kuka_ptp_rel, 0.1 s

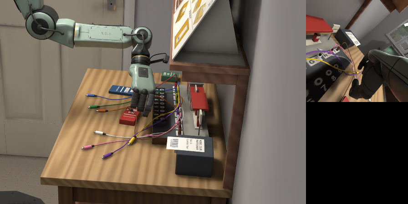R joints 5 18 71 -43 -90 79, 574 -192 73, -14 -11 -98, 7 -99 10, 22, tips 22 27 128, 22 85 130, 8 52 89, -13 49 79. Torso joints 794. Camera 402 -1720 866, 12 89 -44, 99 -11 5

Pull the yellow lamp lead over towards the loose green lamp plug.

PTP_REL {A1 0.40, A2 1.39, A3 -2.47, A4 -0.05, A5 -0.30, A6 1.50}
GRIP(22.3)
